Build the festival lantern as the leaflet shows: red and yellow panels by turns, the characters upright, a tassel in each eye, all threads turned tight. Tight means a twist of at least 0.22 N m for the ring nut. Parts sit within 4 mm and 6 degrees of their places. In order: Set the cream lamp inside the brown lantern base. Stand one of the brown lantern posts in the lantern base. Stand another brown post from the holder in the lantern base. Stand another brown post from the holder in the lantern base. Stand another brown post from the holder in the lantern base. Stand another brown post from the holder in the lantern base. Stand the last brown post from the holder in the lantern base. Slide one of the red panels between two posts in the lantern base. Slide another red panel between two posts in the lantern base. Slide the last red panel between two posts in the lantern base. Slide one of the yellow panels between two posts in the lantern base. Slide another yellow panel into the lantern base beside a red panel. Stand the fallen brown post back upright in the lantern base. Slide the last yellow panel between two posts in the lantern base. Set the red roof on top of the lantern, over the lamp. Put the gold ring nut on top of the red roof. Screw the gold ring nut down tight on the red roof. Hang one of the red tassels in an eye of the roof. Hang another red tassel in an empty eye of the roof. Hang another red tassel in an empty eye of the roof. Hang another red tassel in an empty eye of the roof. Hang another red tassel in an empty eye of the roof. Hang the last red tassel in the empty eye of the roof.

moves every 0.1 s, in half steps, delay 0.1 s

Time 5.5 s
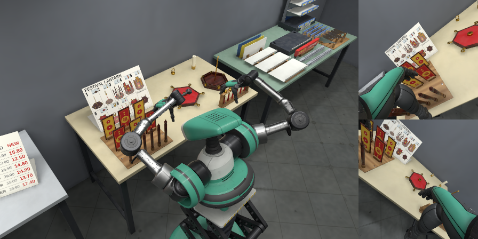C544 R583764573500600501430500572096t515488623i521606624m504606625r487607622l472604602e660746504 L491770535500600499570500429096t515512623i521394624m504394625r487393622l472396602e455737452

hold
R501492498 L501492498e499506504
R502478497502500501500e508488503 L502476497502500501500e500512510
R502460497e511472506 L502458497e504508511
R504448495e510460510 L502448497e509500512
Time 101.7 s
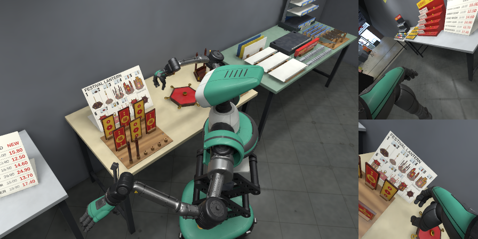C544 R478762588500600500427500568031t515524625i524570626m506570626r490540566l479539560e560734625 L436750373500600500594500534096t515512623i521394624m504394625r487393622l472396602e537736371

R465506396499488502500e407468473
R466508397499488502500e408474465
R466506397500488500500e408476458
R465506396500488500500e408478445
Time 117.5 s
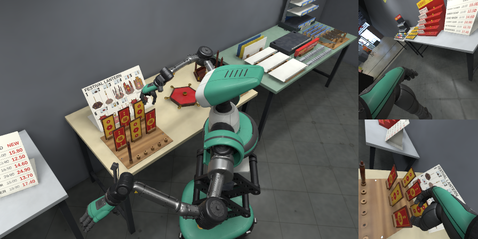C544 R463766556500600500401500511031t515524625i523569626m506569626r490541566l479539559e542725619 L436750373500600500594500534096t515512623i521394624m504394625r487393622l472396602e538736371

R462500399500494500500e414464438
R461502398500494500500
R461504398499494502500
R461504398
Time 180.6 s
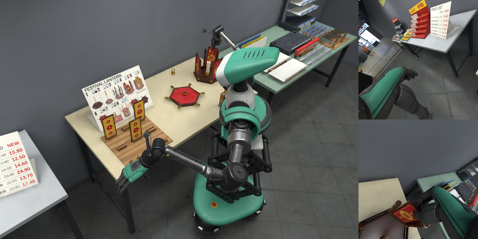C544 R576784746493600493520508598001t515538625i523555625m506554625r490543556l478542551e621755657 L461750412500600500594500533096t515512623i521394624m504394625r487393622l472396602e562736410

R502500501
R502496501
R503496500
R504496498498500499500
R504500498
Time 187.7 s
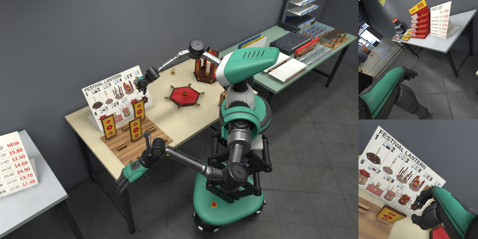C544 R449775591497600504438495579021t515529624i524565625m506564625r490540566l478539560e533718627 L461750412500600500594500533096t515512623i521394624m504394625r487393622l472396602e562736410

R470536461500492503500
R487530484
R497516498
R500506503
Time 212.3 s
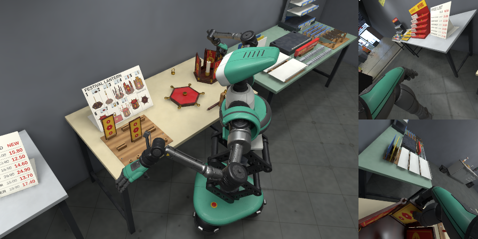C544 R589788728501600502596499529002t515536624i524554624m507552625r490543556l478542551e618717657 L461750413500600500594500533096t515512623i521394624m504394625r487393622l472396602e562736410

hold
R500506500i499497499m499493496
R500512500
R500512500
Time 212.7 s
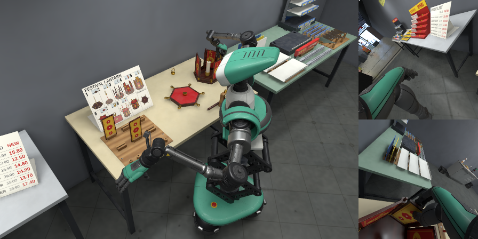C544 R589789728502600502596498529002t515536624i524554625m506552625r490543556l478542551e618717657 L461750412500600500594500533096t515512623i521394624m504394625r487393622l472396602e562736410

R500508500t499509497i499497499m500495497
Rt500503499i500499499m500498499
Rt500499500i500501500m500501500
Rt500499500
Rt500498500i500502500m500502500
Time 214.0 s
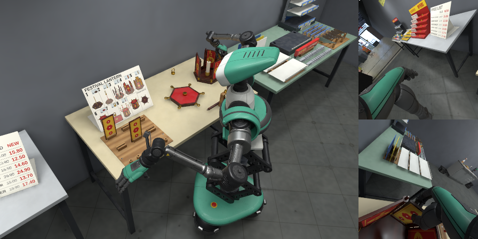C544 R589790728502600502596498529021t515529624i524564625m507565625r490541561l479540555e617718657 L461750412500600500594500533096t515512623i521394624m504394625r487393622l472396602e562736410

Rr500500502l500500502
Rr500500502l500500502
hold
R500494500l500500501
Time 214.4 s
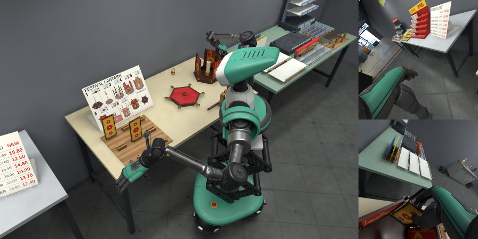C544 R589790728502600502596498529021t515528624i524565625m507565625r490540565l478540558e617718657 L461750412500600500594500533096t515512623i521394624m504394625r487393622l472396602e562736410

R496466502r500501501l501500501
R488438506500496500500
R456438524500486500500
R422454538500476500500
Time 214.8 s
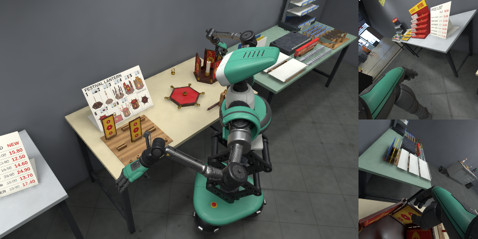C544 R588784729502600502595498530021t515528624i524565625m507565625r490540566l479540559e618717657 L461750413500600500594500533096t515512623i521394624m504394625r487393622l472396602e562736410

R398472539500472497500l500499500
R388482529501472498500
R385490514502472501500
R385492501502470501500
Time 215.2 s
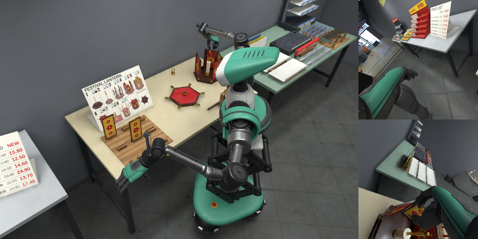C544 R569776736502600502588497547021t515528624i524565625m507565625r490540566l479539559e606724662 L461750413500600500594500533096t515512623i521394624m504394625r487393622l472396602e562736410

R386494489503470500500
R387498482503472500500
R388504471503472500500
R393510459502472501500
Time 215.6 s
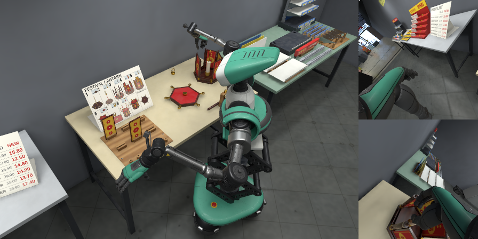C544 R546775734502600502577497563021t515528624i524565625m507565625r490540566l479539559e592741664 L461750412500600500594500533096t515512623i521394624m504394625r487393622l472396602e562736410

R402514443502472501500
R414520428500472500500
R429522416501472498500
R439524409500472500500e504506501
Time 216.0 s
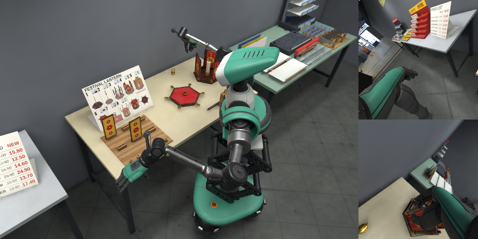C544 R525778723501600503563497578021t515528624i524565625m507565625r490540566l479539559e583749663 L461750412500600500594500533096t515512623i521394624m504394625r487393622l472396602e562736410

R447522402500472500500
R451522400498472499500
R454522397497472500500
R456520397497472500500
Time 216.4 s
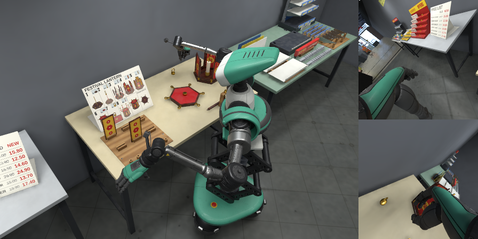C544 R513783703502600504546495589021t515528624i524565625m507565625r490540566l479539559e583751663 L461750412500600500594500533096t515512623i521394624m504394625r487393622l472396602e562736410

R459518397500472500500
R460516395500472500500e481508495
R465514393498472499500e481492498
R472508394497474500500e480482500
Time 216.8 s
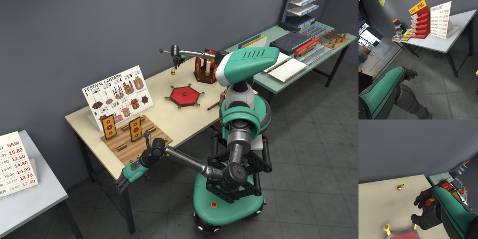C544 R503787682501600505527495596021t515528624i524565625m507565625r490540566l479539559e581754662 L461750412500600500594500533096t515512623i521394624m504394625r487393622l472396602e562736410

R480504390497474500500e480476500
R488500389498472499500e476472499
R494494388498472499500e476468499
R499492388498472499500e474468497
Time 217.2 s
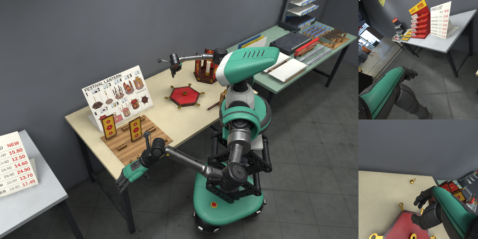C544 R498788658500600505507495600021t515528624i524565625m507565625r490540566l479539559e576750661 L461750412500600500594500533096t515512623i521394624m504394625r487393622l472396602e562736410

R504486388497474500500e468462492
R507484391498474499500e463456492
R513476393500472500500e460450486
R516472396498472499500e460450483
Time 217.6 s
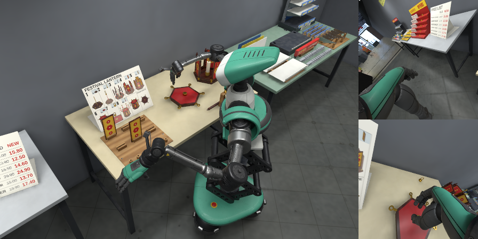C544 R498786637499600505489495599021t515528624i524565625m507565625r490540566l479539559e569742660 L461750412500600500594500533096t515512623i521394624m504394625r487393622l472396602e562736410

R518470410498478499500e466454486
R516476431498482499500e473466486
R510486462e483480489
hold
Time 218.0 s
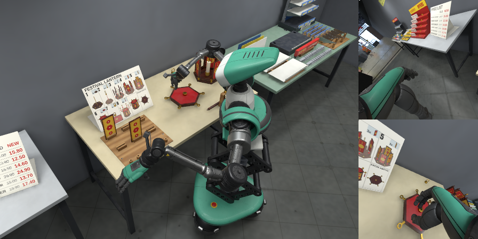C544 R501780615498600505470495595021t515528624i524565625m507565625r490540566l479539559e561733657 L461750412500600500594500533096t515512623i521394624m504394625r487393622l472396602e562736410

hold
hold
R500498500
B504505498
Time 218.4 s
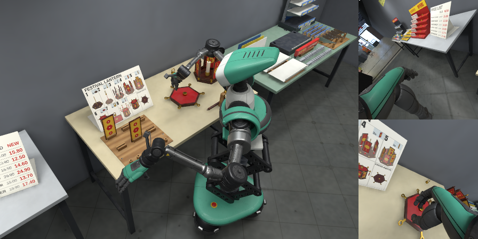C544 R502780614498600504469495595021t515528624i524565625m507565625r490540566l479539559e561732656 L461750413500600500594500533096t515512623i521394624m504394625r487393622l472396602e562736410

B510513495
B518522492
B525530490
B531538487
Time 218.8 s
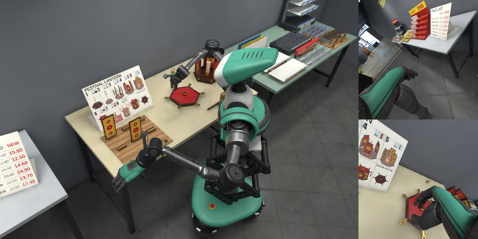C544 R499779611498600504470496595021t515528624i524565625m507565625r490540566l479539559e558732653 L456749411499600500595501532096t515512623i521394624m504394625r487393622l472396602e556736406

B536544485
B539547483
B540549482
B540549482
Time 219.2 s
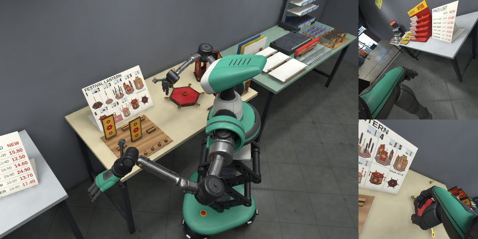C544 R485779599498600504474495596021t515528624i524565625m507565625r490540566l479539559e546732638 L434750400500600500596500528096t515512623i521394624m504394625r487393622l472396602e534736393

B540548483
B537545484
B533540485
B528533488
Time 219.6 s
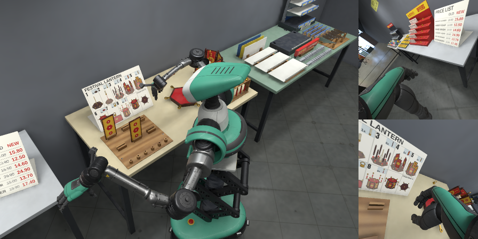C544 R469779587499600505479495598021t515528624i524565625m507565625r490540566l479539559e533732623 L407750391500600500597500523096t515512623i521394624m504394625r487393622l472396602e508736378

B522526491
B514518494
B506508497
hold
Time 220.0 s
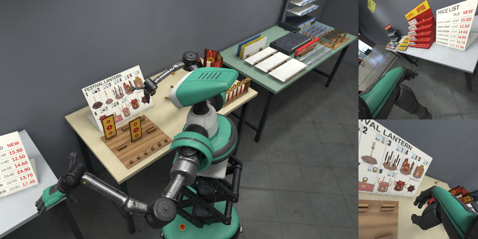C544 R459779580499600505482495598021t515528624i524565625m507565625r490540566l479539559e524732615 L392751386500600500598500520096t515512623i521394624m504394625r487393622l472396602e493736370

hold
hold
hold
hold
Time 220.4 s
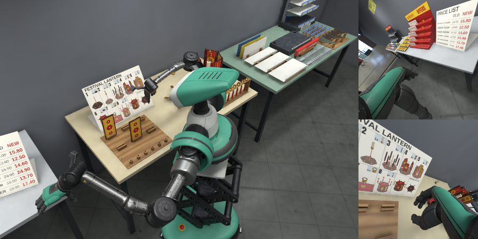C544 R460779581499600504482496598021t515528624i524565625m507565625r490540566l479539559e524732614 L393749387499600500598501520096t515512623i521394624m504394625r487393622l472396602e492736370

hold
hold
hold
hold
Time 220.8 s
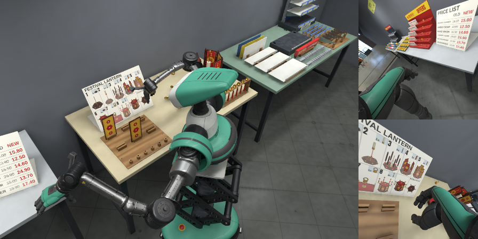C544 R460779580499600504482495598021t515528624i524565625m507565625r490540566l479539559e524732614 L392750386500600500598500520096t515512623i521394624m504394625r487393622l472396602e492736370

hold
R488496473500490500500e480480490
R474494446500478500500e460462479
R466490427500470500500e448450469
